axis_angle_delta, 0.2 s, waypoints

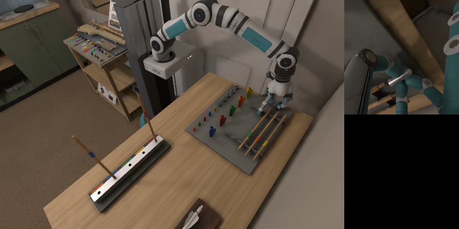R 769 52 22, 14 -3 -99, 99 -4 14, 11, tips 0 -13 133, 102 -33 139, 8 11 132, -8 11 132, -101 -33 138. Base. Camera 837 -693 718, -49 42 -76, 74 66 -11

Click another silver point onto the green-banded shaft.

position: 0.0 -0.1 -0.1; rotation: 0.17 -0.99 0.03 0.2; gripper: 0.8; thumb: 0.0 0.2 -0.1; index: 0.5 -0.1 -0.4; middle: -0.1 -0.1 -0.1; ring: 0.1 -0.2 -0.1; little: 0.0 0.0 0.0
base: 0.0 0.0 0.0
